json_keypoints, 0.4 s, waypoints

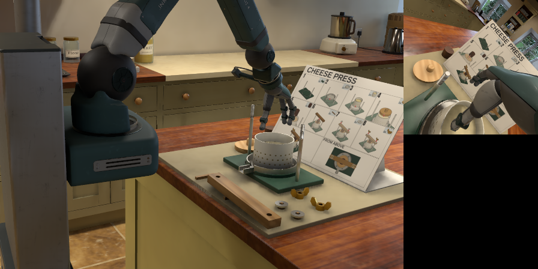R 605 181 145, -1 0 -100, 96 29 -1, 95, tips 15 -10 123, 21 99 125, 4 101 125. Base. Camera -203 -934 530, 43 85 -30, 90 -44 4
{"arm": {"points": [605.9, 181.3, 265.0, 550.1, 164.8, 145.4, 660.1, 197.9, 144.7], "thumb": [15.0, -10.2, 123.3], "index": [21.1, 98.7, 125.4], "middle": [4.5, 100.9, 124.9]}, "base": [0.0, 0.0, 0.000]}

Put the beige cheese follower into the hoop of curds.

{"arm": {"points": [645.1, 261.6, 245.0, 606.4, 245.7, 125.0, 683.6, 278.3, 125.1], "thumb": [15.1, 4.9, 124.3], "index": [21.1, 79.2, 125.4], "middle": [4.5, 81.2, 125.0]}}
